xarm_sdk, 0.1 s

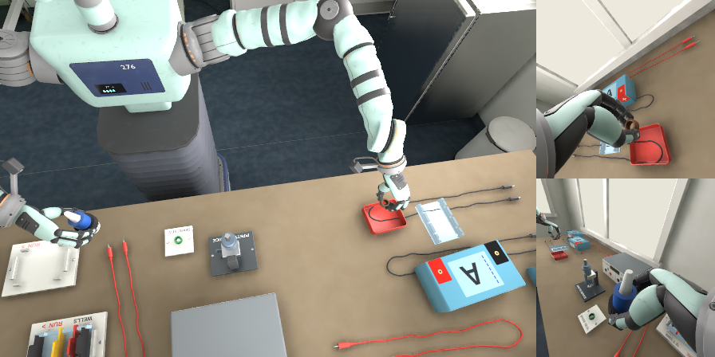R 466 -60 247, -30 54 -79, 88 48 0, 37, tips 12 14 105, 18 63 106, 3 64 106. L 462 641 166, 0 -1 -100, -83 -56 1, 15, tips 13 -24 104, 18 -52 105, 3 -51 105. Base. Camera 723 285 875, -45 8 -89, 12 99 3
right.set_servo_cartesian([465.9, -60.1, 247.0, 179.9, -38.2, 119.0])
right.set_gripper_position(391)
right.move_thumb(12.5, 13.7, 104.6)
right.move_index(17.6, 62.9, 105.7)
right.move_middle(3.2, 63.8, 105.6)
left.set_servo_cartesian([462.4, 640.6, 165.9, 179.5, -0.4, -56.3])
left.set_gripper_position(158)
left.move_thumb(13.0, -24.0, 104.3)
left.move_index(17.7, -52.0, 105.4)
left.move_middle(3.3, -51.1, 104.5)
base.move(0.0, 0.0, 0.0)

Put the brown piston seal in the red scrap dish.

right.set_servo_cartesian([466.0, -60.3, 247.0, 179.9, -38.3, 119.0])
right.set_gripper_position(229)
right.move_thumb(12.5, 22.9, 103.5)
right.move_index(17.2, 58.5, 105.2)
right.move_middle(3.4, 60.0, 104.6)
left.set_servo_cartesian([458.1, 682.2, 140.3, 179.9, -0.3, -52.0])
left.set_gripper_position(3)
left.move_thumb(14.1, -33.1, 102.0)
left.move_index(17.3, -44.8, 103.0)
left.move_middle(3.4, -48.7, 103.6)
base.move(0.1, -0.1, 0.0)
